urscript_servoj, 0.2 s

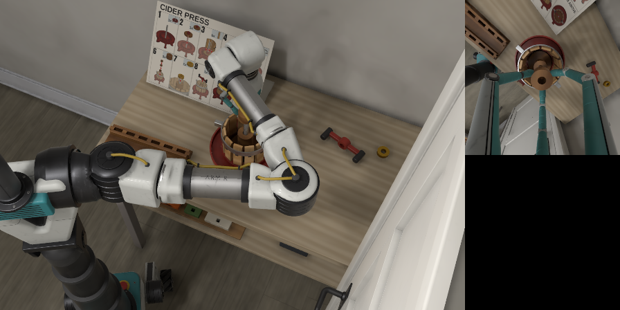R joints 85 108 -81 132 91 -90 128, 314 -539 283, 7 -3 -100, -24 -97 2, 39, tips 0 -27 198, 22 12 199, -22 13 198. Torso joints 512. Base. Camera -576 -401 1595, 50 -5 -87, -12 -99 -1
servoj([1.4866, 1.8897, -1.4070, 2.3067, 1.5836, -1.5697, 2.2271])
rq_move(197)
set_thumb([0.000, -0.027, 0.198])
set_index([0.022, 0.012, 0.199])
set_middle([-0.022, 0.013, 0.198])
set_torso([0.512])
set_base([0.000, 0.000, 0.0000])

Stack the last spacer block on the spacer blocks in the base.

servoj([1.4871, 1.8888, -1.4071, 2.3061, 1.5838, -1.5702, 2.2270])
rq_move(219)
set_thumb([0.000, -0.010, 0.194])
set_index([0.003, -0.001, 0.192])
set_middle([-0.003, -0.002, 0.191])
